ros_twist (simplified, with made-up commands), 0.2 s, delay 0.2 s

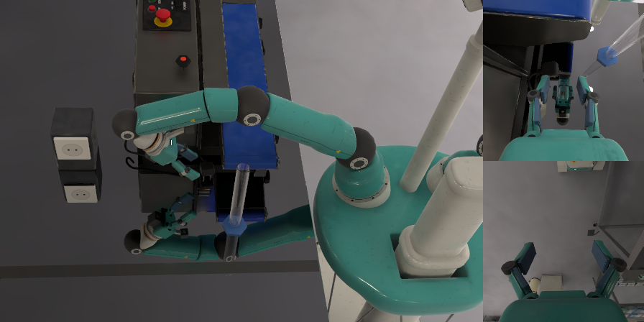R 524 -197 300, 0 0 -100, 0 100 0, 96. L 51 616 93, 5 -67 -74, -100 -6 -2, 49. Camera -933 682 1380, 61 -12 -78, -7 -99 9

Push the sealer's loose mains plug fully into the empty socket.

right_twist: {linear: {x: 0.000, y: 0.000, z: 0.000}, angular: {x: 0.00, y: 0.00, z: 0.00}}
right_gripper: {position: 0.096}
left_twist: {linear: {x: 0.046, y: -0.035, z: -0.065}, angular: {x: 0.12, y: -0.38, z: 0.13}}
left_gripper: {position: 0.049}
